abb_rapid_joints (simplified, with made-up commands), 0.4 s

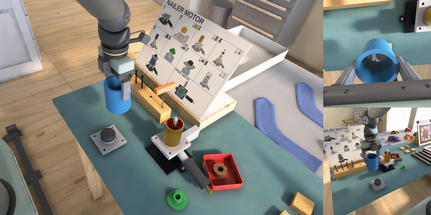R joints 17 22 39 118 -19 46 33, 453 121 1020, 0 0 -100, 0 -100 0, 78. Torso joints 574. Camera 200 -342 1474, 49 51 -71, 78 -62 9
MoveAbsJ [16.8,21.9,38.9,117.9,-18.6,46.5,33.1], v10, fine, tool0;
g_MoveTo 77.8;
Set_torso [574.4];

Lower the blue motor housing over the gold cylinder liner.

MoveAbsJ [28.2,20.6,40.0,111.5,-16.4,53.7,19.8], v300, fine, tool0;
g_MoveTo 67.4;
